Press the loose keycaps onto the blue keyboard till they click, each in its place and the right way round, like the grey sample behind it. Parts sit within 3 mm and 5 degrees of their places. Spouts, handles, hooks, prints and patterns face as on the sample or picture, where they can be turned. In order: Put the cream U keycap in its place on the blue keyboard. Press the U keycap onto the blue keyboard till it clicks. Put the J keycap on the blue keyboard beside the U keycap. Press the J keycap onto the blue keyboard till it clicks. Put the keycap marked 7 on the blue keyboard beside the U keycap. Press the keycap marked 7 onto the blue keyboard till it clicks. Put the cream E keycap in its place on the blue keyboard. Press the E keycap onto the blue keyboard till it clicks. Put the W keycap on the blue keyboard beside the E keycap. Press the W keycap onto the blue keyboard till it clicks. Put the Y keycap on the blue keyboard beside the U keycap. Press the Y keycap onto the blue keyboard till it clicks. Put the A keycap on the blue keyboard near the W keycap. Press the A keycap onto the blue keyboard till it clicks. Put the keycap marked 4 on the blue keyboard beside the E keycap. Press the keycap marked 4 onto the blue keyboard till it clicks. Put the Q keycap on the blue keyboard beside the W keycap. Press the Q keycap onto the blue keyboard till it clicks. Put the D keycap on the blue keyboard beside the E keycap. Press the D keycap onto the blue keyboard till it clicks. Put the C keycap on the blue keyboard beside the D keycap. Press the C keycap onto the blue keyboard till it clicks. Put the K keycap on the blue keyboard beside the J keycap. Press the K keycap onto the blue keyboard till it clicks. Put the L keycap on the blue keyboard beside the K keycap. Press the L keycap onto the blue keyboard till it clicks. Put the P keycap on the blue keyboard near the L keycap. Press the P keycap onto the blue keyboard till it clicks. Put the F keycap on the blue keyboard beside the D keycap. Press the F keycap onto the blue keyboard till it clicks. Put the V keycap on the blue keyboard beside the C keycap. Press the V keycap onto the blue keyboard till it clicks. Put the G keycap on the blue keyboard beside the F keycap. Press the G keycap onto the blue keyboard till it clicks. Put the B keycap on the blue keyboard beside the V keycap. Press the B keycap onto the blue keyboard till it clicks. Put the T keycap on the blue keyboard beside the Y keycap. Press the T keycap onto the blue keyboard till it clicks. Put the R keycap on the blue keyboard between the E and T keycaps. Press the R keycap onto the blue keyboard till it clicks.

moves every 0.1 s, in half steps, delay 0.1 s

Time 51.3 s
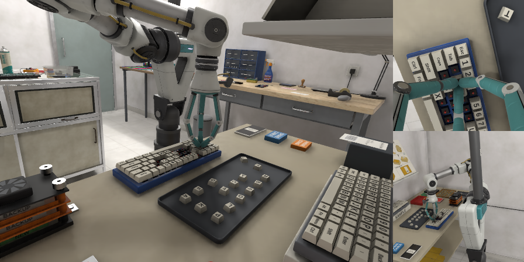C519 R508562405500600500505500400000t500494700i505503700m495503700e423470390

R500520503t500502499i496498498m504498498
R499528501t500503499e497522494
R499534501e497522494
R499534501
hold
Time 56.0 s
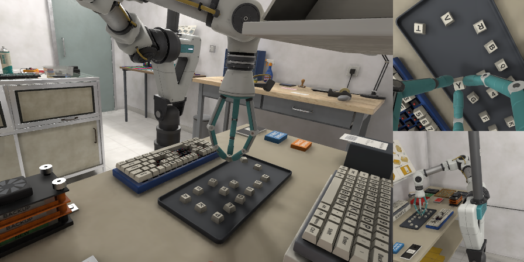C519 R522558382500600500466500406016t500485699i512507699m488507699e436463390

R422498527500586500500i499499500
R421498529500586500500e417522510
R421500529501586501500e416528511
R424502529501586501500e419536512
R432504526501584501500e424540512
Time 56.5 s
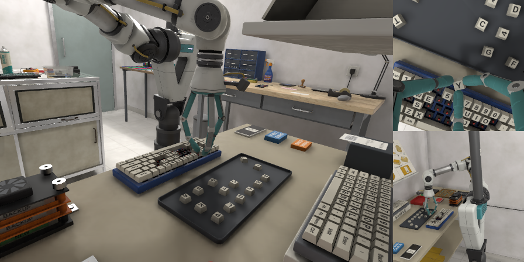C519 R506558387500600500418500443016t500485699i512507700m488507699e418467393

R441506524500582500500
R451506520500572500500
R462506515501562501500
R477504510501544501500
R488502505500528503500
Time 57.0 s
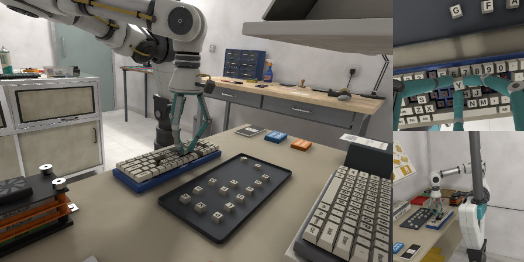C519 R496560391501600501400501490016t500485699i512507700m488507699e408473395

R496500504
hold
hold
hold
R500504503
R500510503500498500500
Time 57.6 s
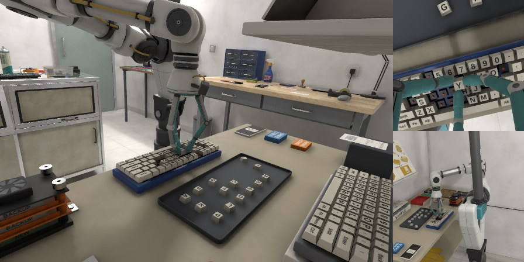C519 R495561391500600500400500496016t500485699i512507700m488507699e408473395

R500510503
hold
Rm501500500
Rt500499500i501500500m499500500
Rt500498500i501501500m499501500
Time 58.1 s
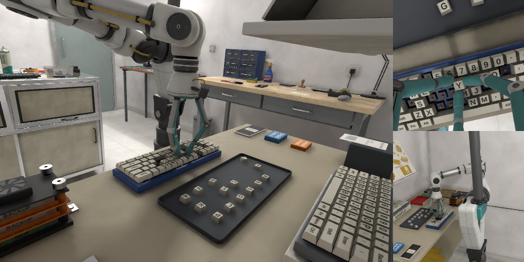C519 R495562391500600500400500495016t500485699i512507700m488507699e408473395

Rt500497500i502501500m498501500
Ri503502500m497502500
hold
hold
hold
R500494503
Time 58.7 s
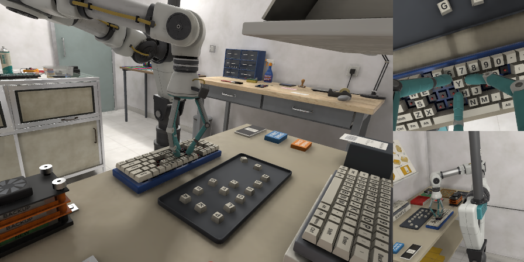C519 R495562391500600500400500495023t500482699i516509700m485509699e408473395

R500490503
hold
R500492503
hold
hold
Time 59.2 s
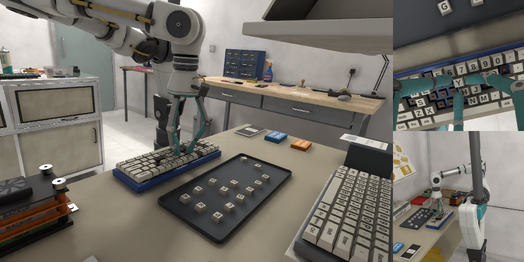C519 R495561391500600501400500495023t500482699i516509700m485509699e408473395

hold
Rt500505500i495497500m504498500
R503498503
Rt500505500i495497500m504498500
Rt500505500i495497500m504498500
Rt500505500i495497500m504498500
Rt500505500i495497500m504498500
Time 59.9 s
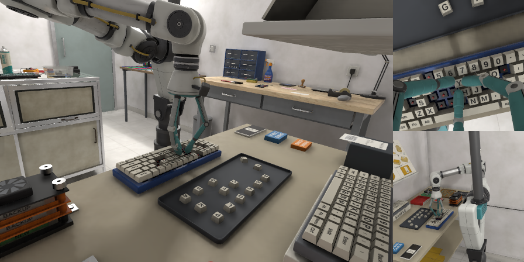C519 R495561391500600500400500495009t500489699i509505700m490506699e408473395

Rt500505500i495497500m504498500
Rt500505500i496498500m504498500
Rt500505500m504498500
Ri497498499m504497500
R500498503t500503499i495497498m502498499
R500500503t500503499m503498499
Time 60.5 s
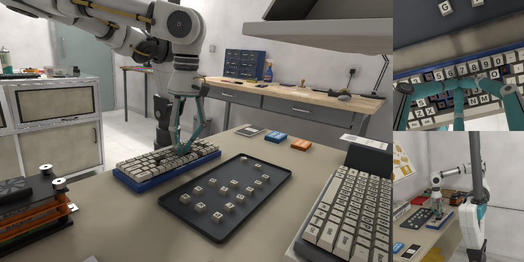C519 R495561391500600500400500495000t500495700i505504701m494504700e408473395

R500502503
R500506503
R500512503
R500518503
R500524503
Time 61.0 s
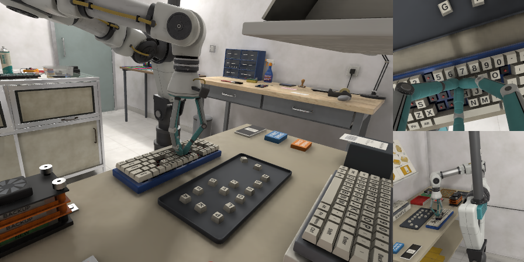C519 R495562391500600500400500495000t500495700i505504700m494504700e408473395

R500532503500500500500
R500536503t500503499
hold
hold
hold
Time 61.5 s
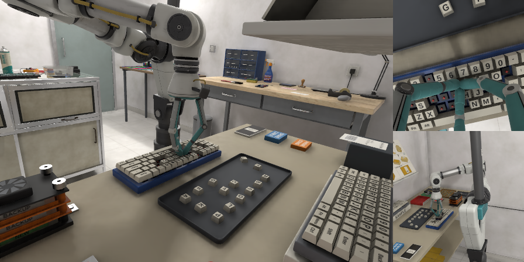C519 R496563391500600499400500495000t500497699i505505699m494506699e409473395

R497510503
R496490501
R497484494t500498500i499497500m500498500
R501480483t500491500i507502500m494502500
R506478459500502500500t500487499i511505499m490505499
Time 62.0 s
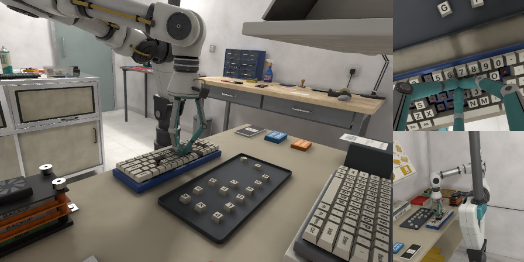C519 R495561389500600500400500495007t500490700i508504700m491505699e408473395

R510480431499504499500t500489500i510506500m491505500
R515490403500506500500i506504500e517496492
R516502386500506500500
R517514379500506500500
R517524379497506500500
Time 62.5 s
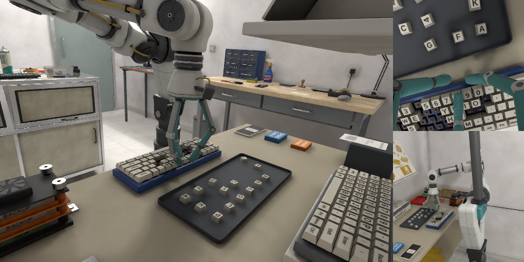C519 R498560370500600501400500498024t500482700i516509700m484509699e414471393

R515526395497506500500
R511526417497506500500
R508520449
R504512475
hold
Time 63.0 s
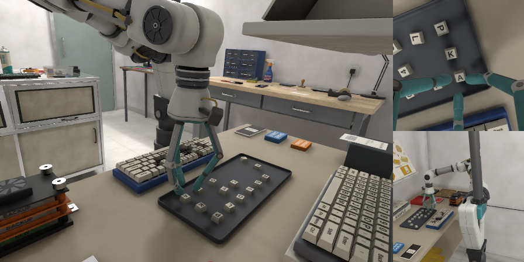C519 R500566353500600501400500502024t500482700i516510700m484509699e422470391

hold
hold
R500508503
R501518501
R501522501
R501516501
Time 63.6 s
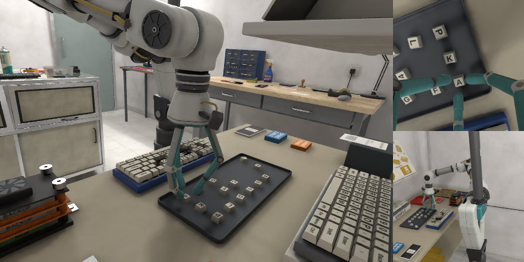C519 R500569353500600500400500502024t500482700i516510700m484509699e423470390

hold
R500500503
hold
Rt500505500i496497500m504498500
hold
